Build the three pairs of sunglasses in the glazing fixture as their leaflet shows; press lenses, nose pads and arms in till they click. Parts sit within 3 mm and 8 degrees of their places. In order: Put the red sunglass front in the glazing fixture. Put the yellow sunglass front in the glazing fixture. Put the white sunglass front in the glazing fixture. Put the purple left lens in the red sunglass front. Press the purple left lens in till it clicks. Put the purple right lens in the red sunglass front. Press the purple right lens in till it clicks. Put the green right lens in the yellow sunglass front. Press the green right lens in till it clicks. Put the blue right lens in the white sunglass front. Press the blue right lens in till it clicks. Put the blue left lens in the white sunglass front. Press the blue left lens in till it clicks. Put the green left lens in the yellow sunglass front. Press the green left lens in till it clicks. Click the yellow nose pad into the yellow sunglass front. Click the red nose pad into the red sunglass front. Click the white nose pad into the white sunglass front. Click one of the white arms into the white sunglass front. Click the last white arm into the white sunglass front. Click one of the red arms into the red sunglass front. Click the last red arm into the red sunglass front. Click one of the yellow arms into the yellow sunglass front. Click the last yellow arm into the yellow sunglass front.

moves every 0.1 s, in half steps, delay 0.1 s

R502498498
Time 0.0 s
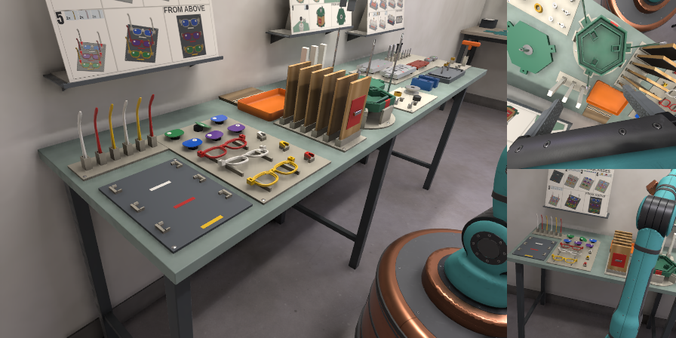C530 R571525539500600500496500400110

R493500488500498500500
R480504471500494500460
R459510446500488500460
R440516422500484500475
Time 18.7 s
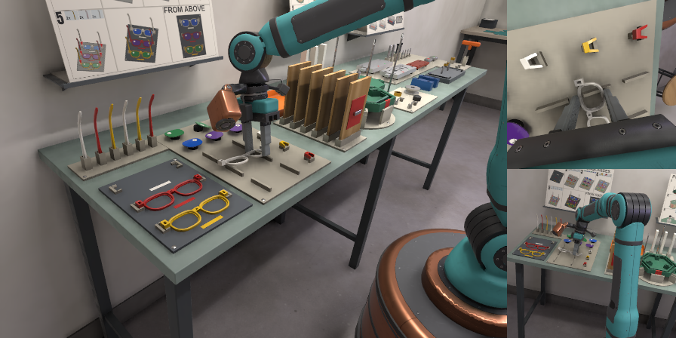C530 R507599438512597480571478433045

R486458491502500502500
R453450475506500504500
R418460459512498507500
R385482443514498507500
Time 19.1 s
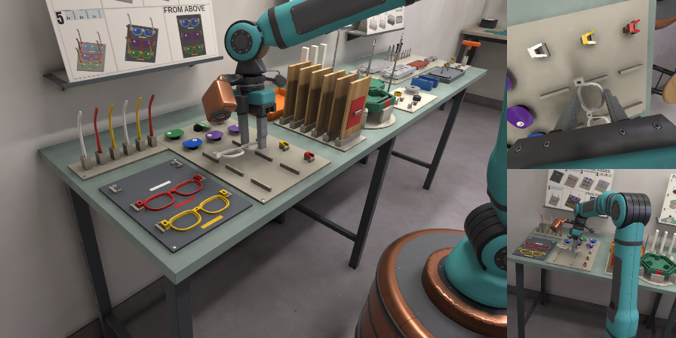C530 R502593436510598482571480432045

R373496437514498509500
R370506434514500509500
R370508434513500511500
R372508435513500511500
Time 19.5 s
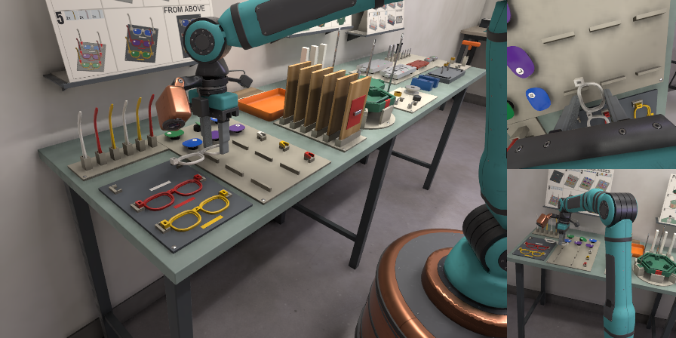C530 R480592425507599491572489432045

R379512439513500511500
R405516450510500509500
R434522466508498506500
R465516482
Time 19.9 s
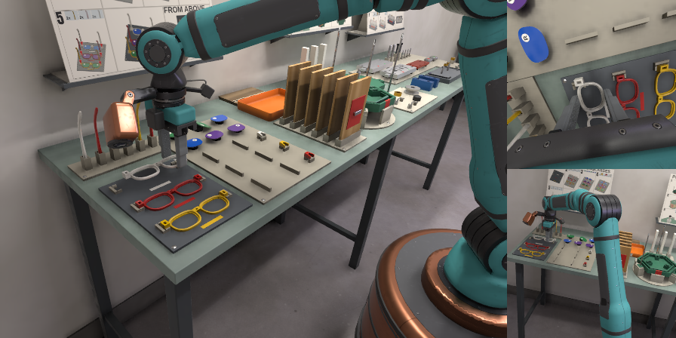C530 R460595415502600499573498431045

R486506493502500504500
hold
hold
hold
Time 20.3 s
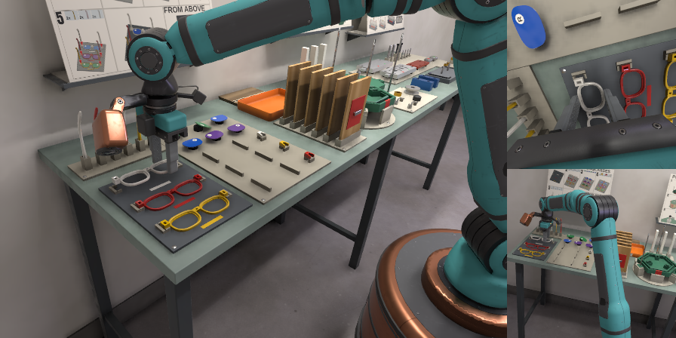C530 R457597413500600500573500431045

hold
hold
R502498502
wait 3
R502506500500498500500
R502516500
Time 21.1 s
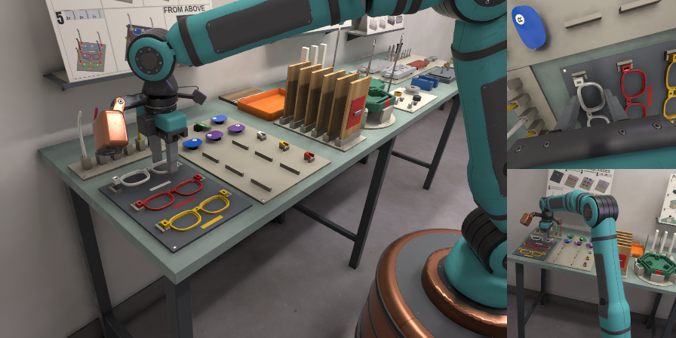C530 R456597413500600500573500431045

R502520500
R502516500
R502508500
R502502500500500500510
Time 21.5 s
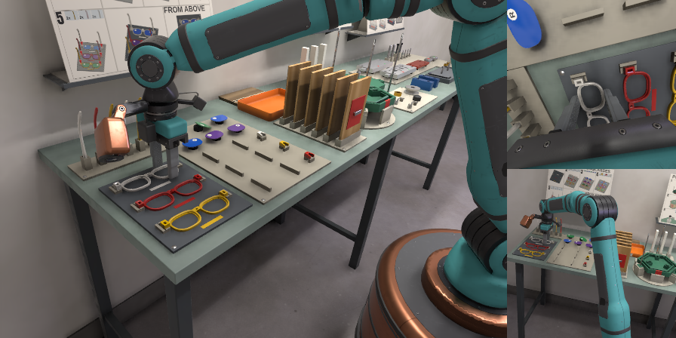C530 R457600414500600500573500432045

hold
R502498500
hold
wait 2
R504480506
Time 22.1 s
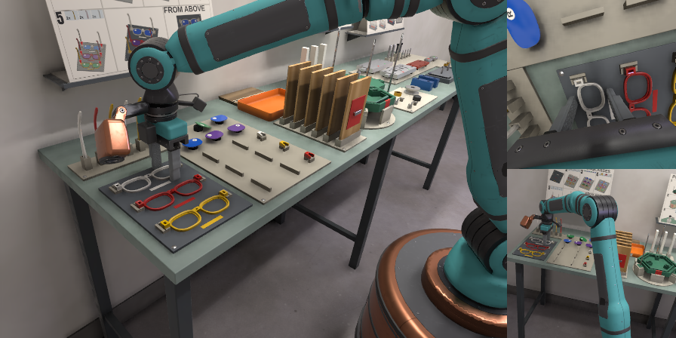C530 R457601414500600500573500432055

R509464517500498500494
R523454545500494500500
R540460574500490500500
R552474601500488500500
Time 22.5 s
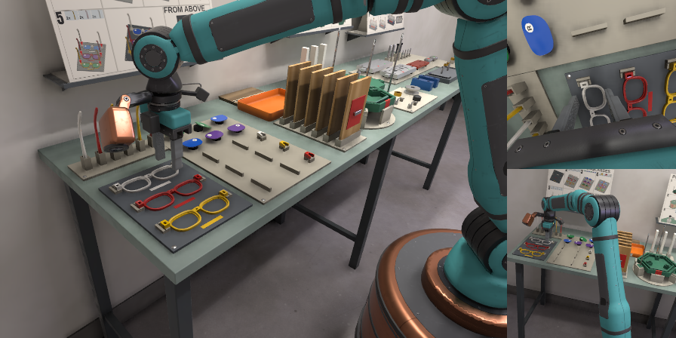C530 R459596418500600500575500434049

R558484613500488500500
R559492618500488500500
R559492618500486500500
R560494614502486500500
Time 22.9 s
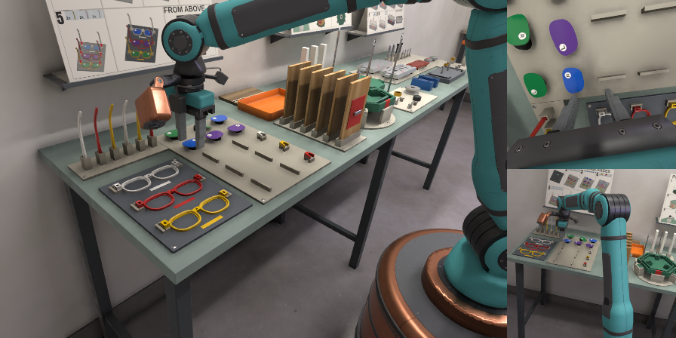C530 R469593438500600499580500440049

R556494607502488500500
R545496587502490500500
R534496564
R520496535
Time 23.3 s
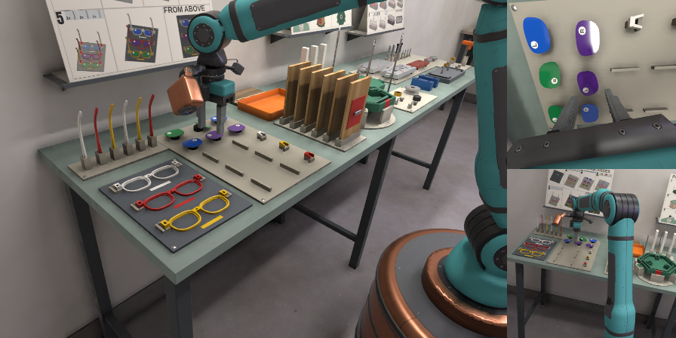C530 R478593456499600499584500446049

hold
hold
hold
hold
hold
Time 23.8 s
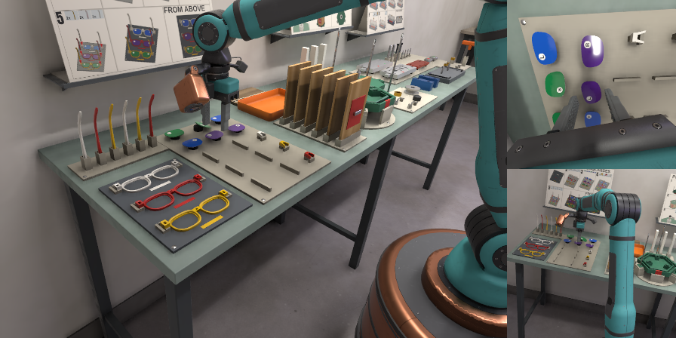C530 R479592459500600500584500446049

hold
R500496498500498500500
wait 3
R502512496
R502526496
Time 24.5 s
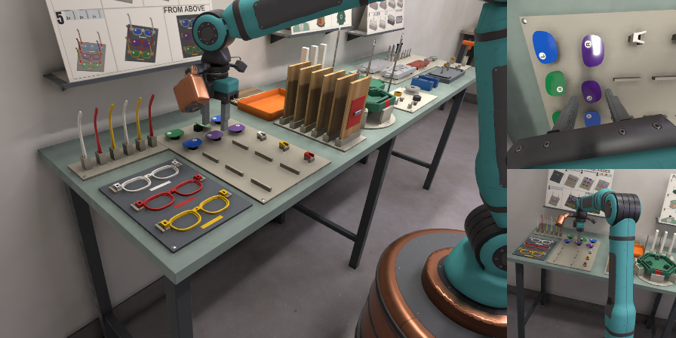C530 R479592459500600500585500447049

R502534496
R500526498
R500512498
R502504498
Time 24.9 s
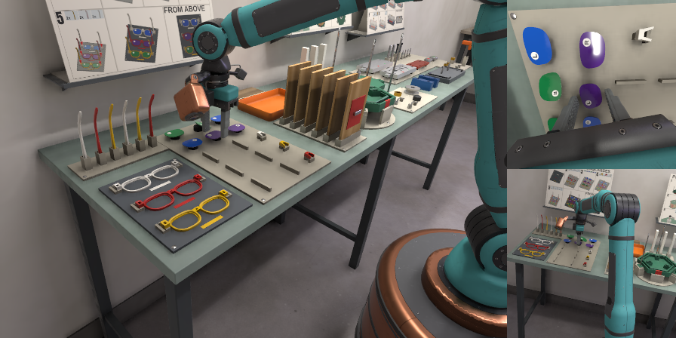C530 R479597459500600500585500447049

hold
R502498500500500500483
hold
hold
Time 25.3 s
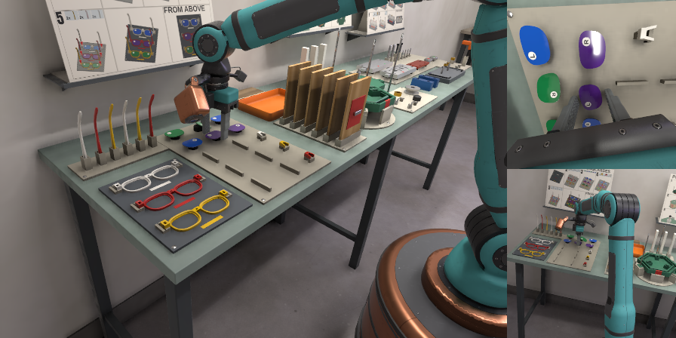C530 R479598459500600500585500447045

hold
hold
R502496498500500500493
R502496498500500500504
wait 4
R499478490
R494460474500502500500
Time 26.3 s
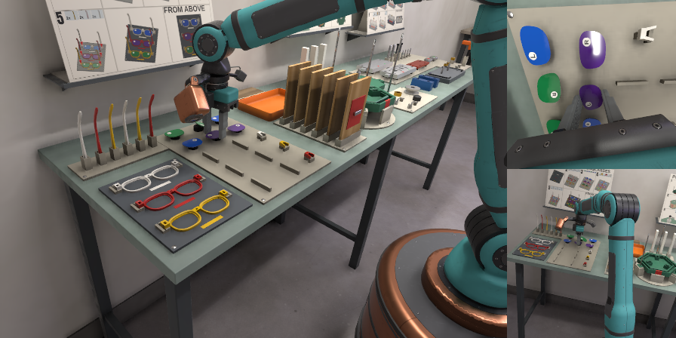C530 R479598459500600500585500447037

R484456433500504500500
R472468394500508500500
R466486364500510500500
R462494354500512500500
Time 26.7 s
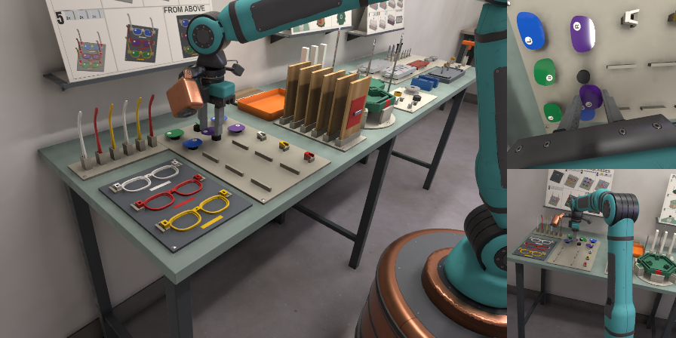C530 R477592449500600500583500445037

R462498352500512500500
R460500351500510502500
R461502349498510502500
R460502351498510502500
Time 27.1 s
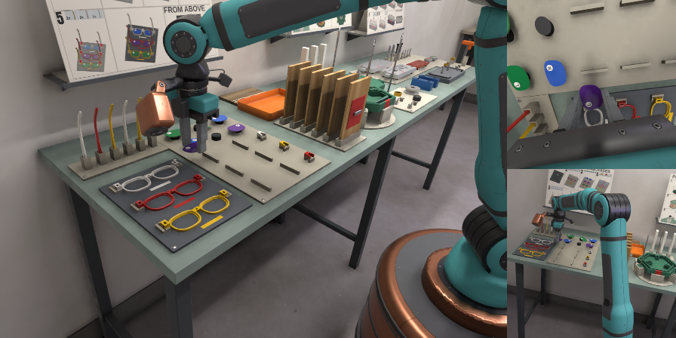C530 R470592423501600501579500439037

R460502353498512500500
R464504362498510500500
R470512388498508500500
R481518421498506502500
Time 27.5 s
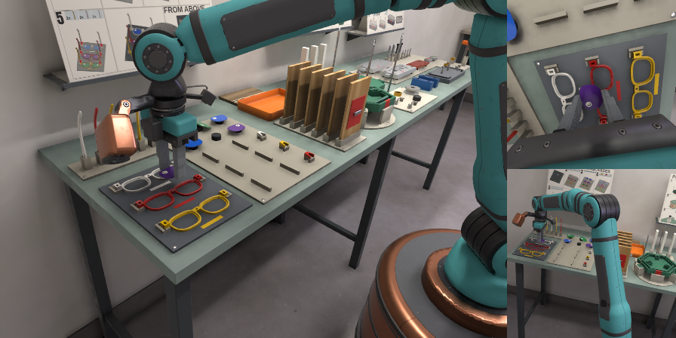C530 R462593398501600500575500434037

R490514457
hold
R502498498500500500500
hold
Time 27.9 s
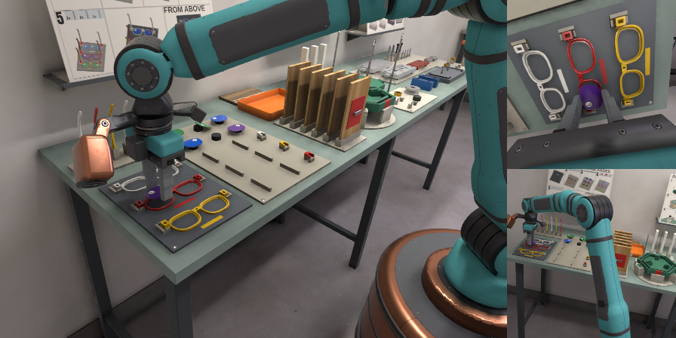C530 R459596387500600500573500432037

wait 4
R502498502
hold
hold
R500508502500502500500
R500518502
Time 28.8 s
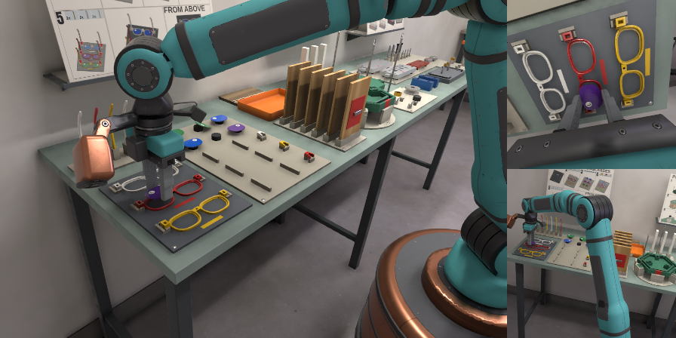C530 R460596387500600500573500432037

R500522502
R500516500500500502510
R502506500500500502507
hold
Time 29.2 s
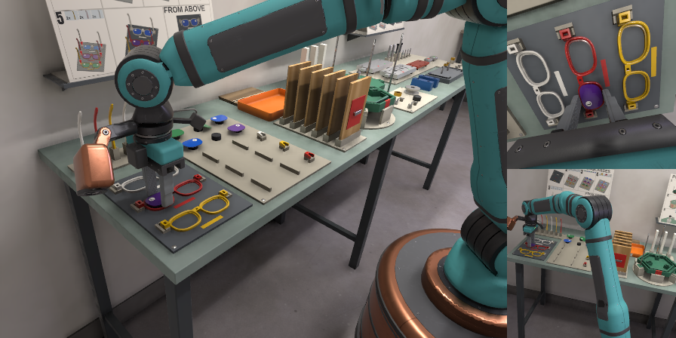C530 R459599387500600500573500431045

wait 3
R502494500
R502492500500500500469
R502490500
hold
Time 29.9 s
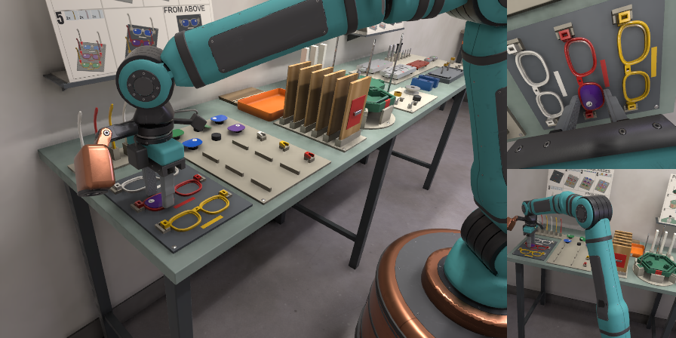C530 R459599387500600500573500431040

hold
R502498502
R502504502
R502508502
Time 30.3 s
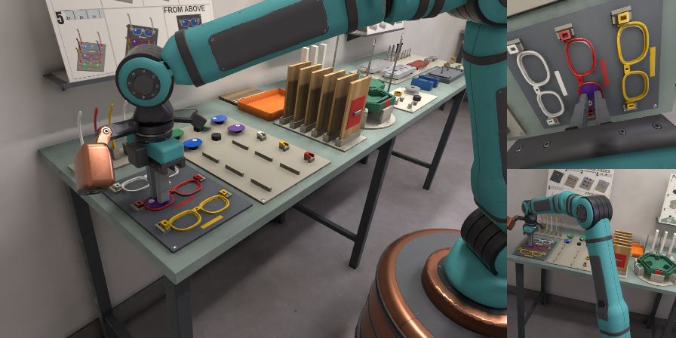C530 R459599387500600500573500431013

R500512500
R500514500
R502518500
R502522500
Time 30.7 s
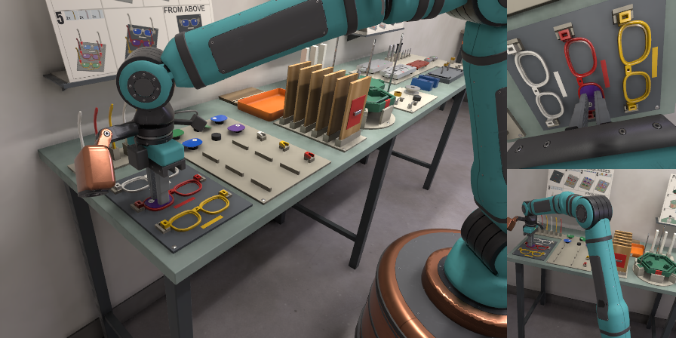C530 R459600387500600500573500431013

hold
hold
R502498500
R502478502
R507460512
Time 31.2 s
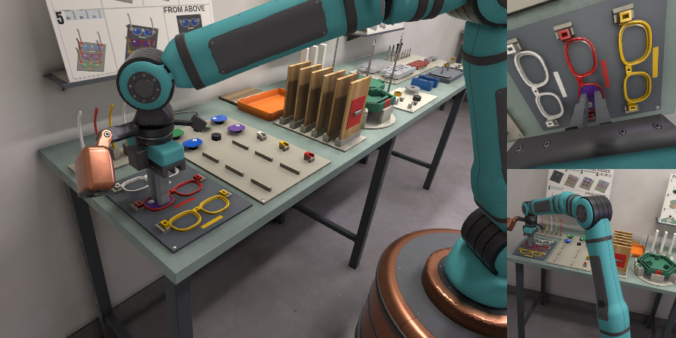C530 R459600387500600500573500431012

R514448531500500500536
R530458570
R542474607
R552490633
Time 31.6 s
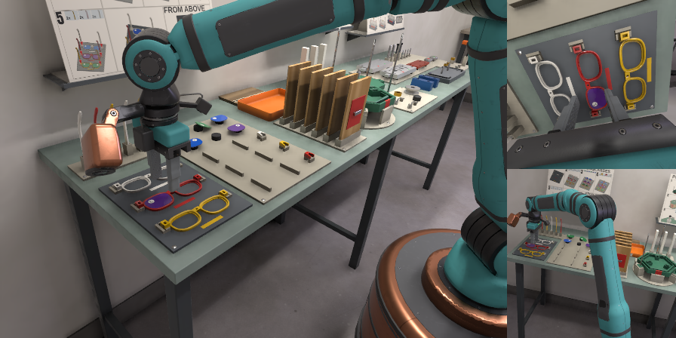C530 R462593395500600500573500431049

R556494641
R556498643
R556496643
R558498644
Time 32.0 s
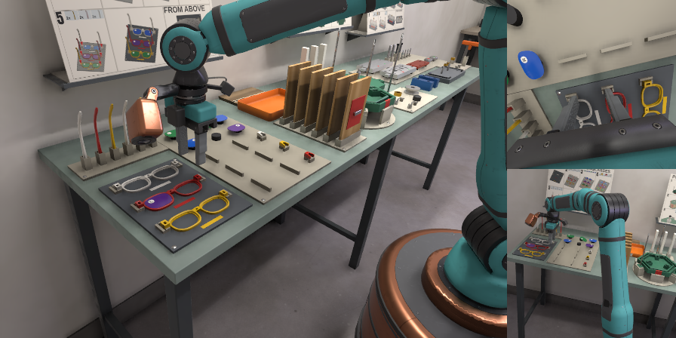C530 R472592419500600500573500431049

R558496644
R558498644
R556498643
R556498641
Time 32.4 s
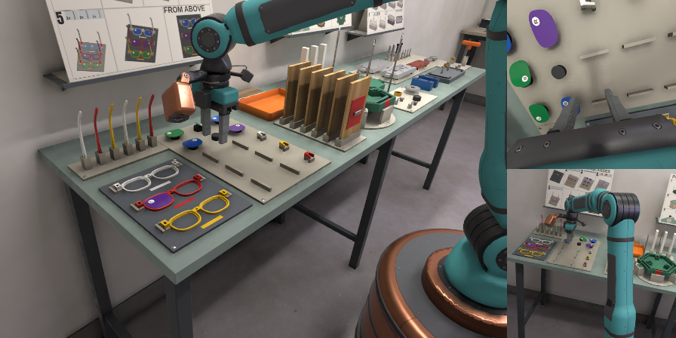C530 R482592445500600499573500431049

R552498633
R546498611
R533498582
R519498547
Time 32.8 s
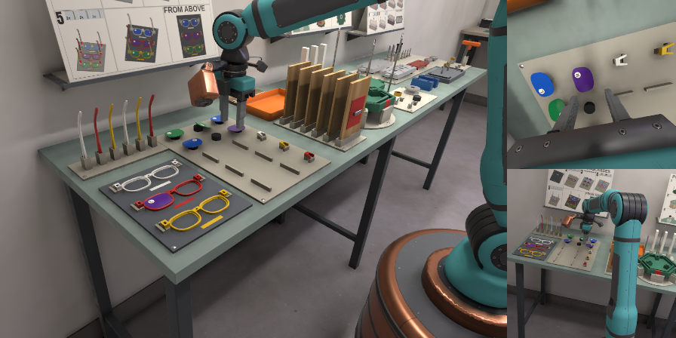C530 R491592467500600499573500431049

R509498521
hold
hold
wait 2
R500496496
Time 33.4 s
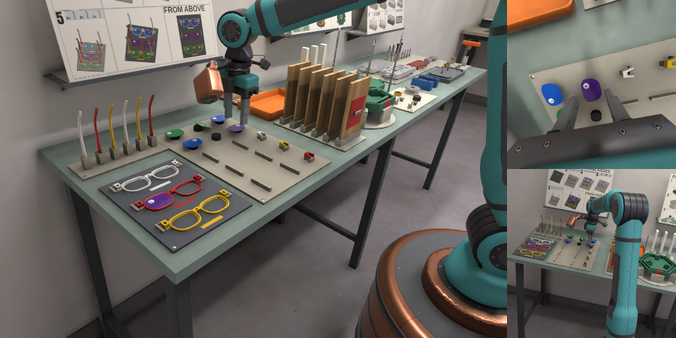C530 R492592471500600500573500431049

hold
hold
hold
R500512496
R500528496500502500500
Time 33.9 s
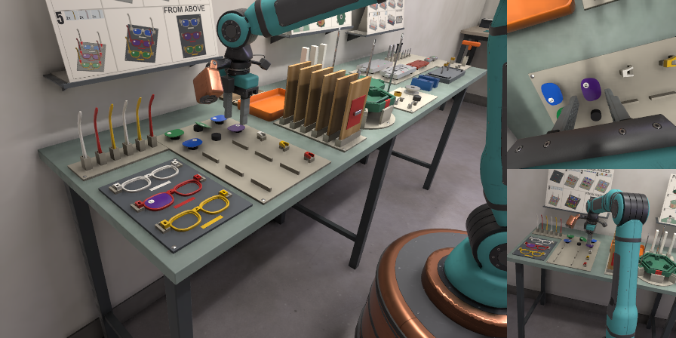C530 R492592471500600500573500431049

R500534496
R502526496
R502512498
R502504498
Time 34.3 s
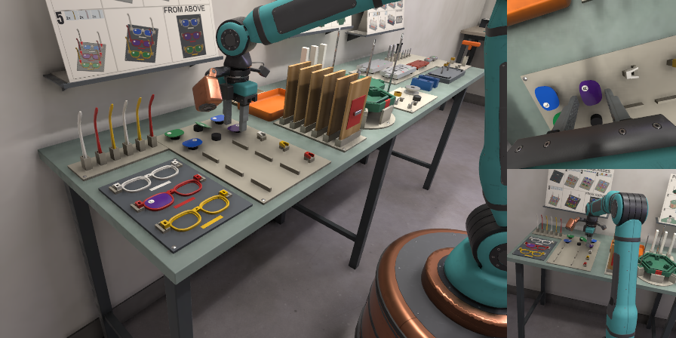C530 R492597471500600500572500431049

hold
R502498498500500500483
hold
hold
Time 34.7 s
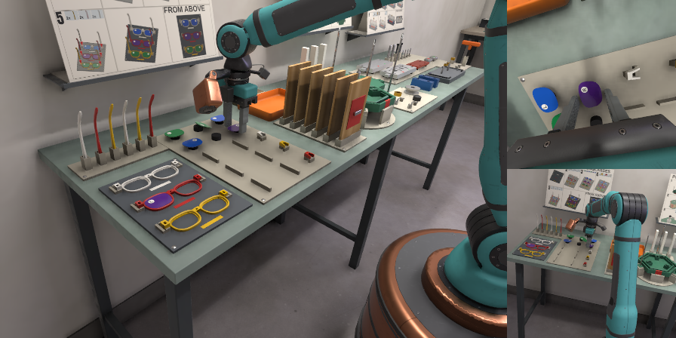C530 R492598471500600500572500431037

hold
R502498498500500502493
R502498498500500502504
hold
hold
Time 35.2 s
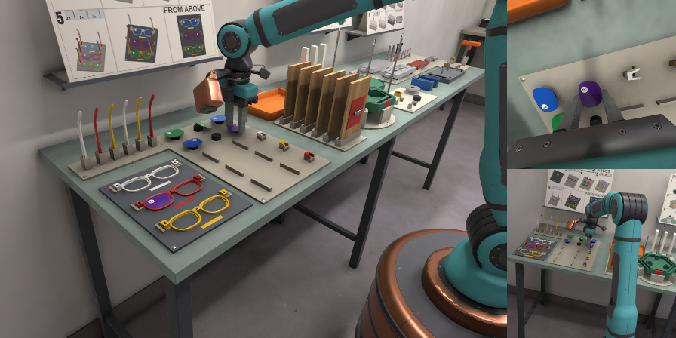C530 R492598471500600500572500431037

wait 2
R499478488
R494460472
R482454433
R470468394
R460484365
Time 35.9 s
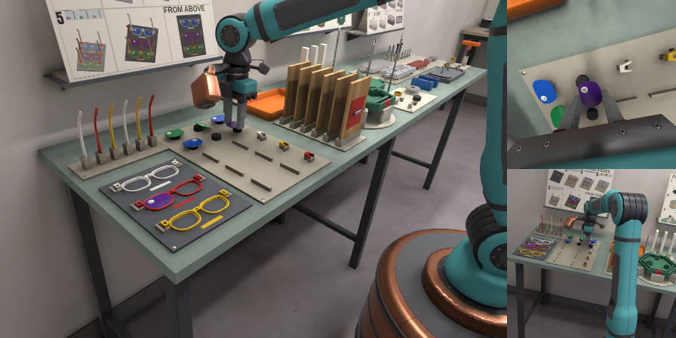C530 R491593466500600500572500431037

R458494353
R456498351498498500500
R459500349
R457500349
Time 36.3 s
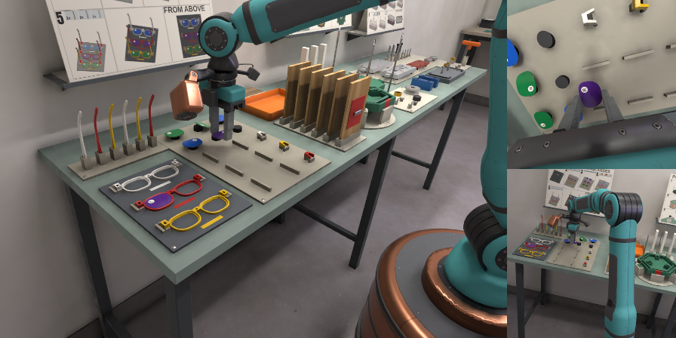C530 R483592442500600501572500431037

R458502351
R456502353
R460504361
R469510386
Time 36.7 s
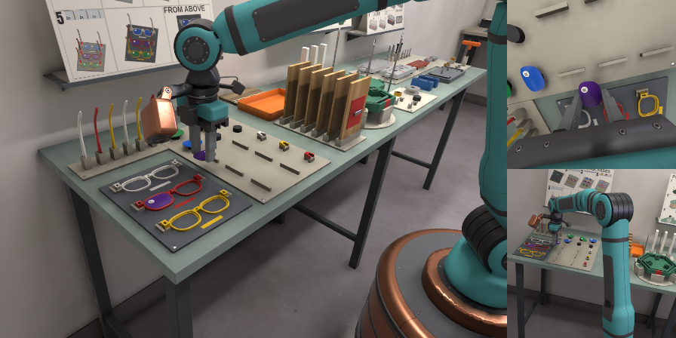C530 R475593416500600500573500431037

R479518419
R488516457
hold
hold
